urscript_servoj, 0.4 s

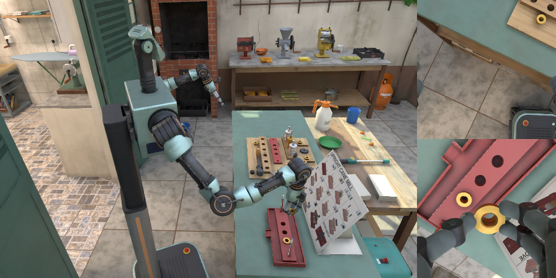R joints 24 31 84 33 -108 -25, 523 -432 178, 3 4 -100, 92 38 5, 21, tips 0 -18 144, 12 20 146, -12 19 146. L joints 14 62 102 -120 83 -80, 540 484 313, 44 0 -90, 0 -100 0, 126, tips 0 75 145, 12 -74 147, -12 -74 147. Torso joints 880. Base. Camera -71 -1142 1100, 26 80 -53, 94 -33 -4
servoj([0.4252, 0.5471, 1.4737, 0.5699, -1.8801, -0.4291]) # right
rq_move(213) # right
set_thumb([0.000, -0.018, 0.144]) # right
set_index([0.012, 0.020, 0.146]) # right
set_middle([-0.012, 0.019, 0.146]) # right
servoj([0.2393, 1.0827, 1.7761, -2.0881, 1.4546, -1.3878]) # left
rq_move(0) # left
set_thumb([0.000, 0.075, 0.145]) # left
set_index([0.012, -0.074, 0.147]) # left
set_middle([-0.012, -0.074, 0.147]) # left
set_torso([0.880])
set_base([0.000, 0.000, 0.0000])

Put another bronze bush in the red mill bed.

servoj([0.4211, 0.5555, 1.4741, 0.5792, -1.8762, -0.4297]) # right
rq_move(243) # right
set_thumb([0.000, 0.011, 0.130]) # right
set_index([0.012, -0.007, 0.134]) # right
set_middle([-0.012, -0.008, 0.134]) # right
servoj([0.2329, 1.0918, 1.7919, -2.0834, 1.4518, -1.3737]) # left
set_base([0.000, 0.000, -0.0024])
